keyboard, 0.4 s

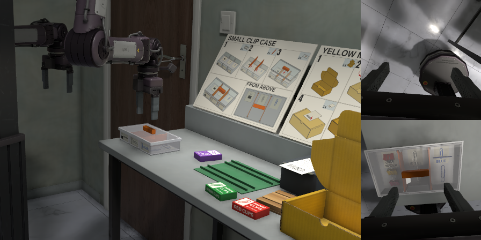R -95 361 1534, 0 100 0, 57 0 -82, 80. L -453 342 1822, 0 100 0, 86 0 -50, 110. Base. Camera 1274, 1 24 97, 100 -4 0

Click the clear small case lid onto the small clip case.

R> a8 r18 s21
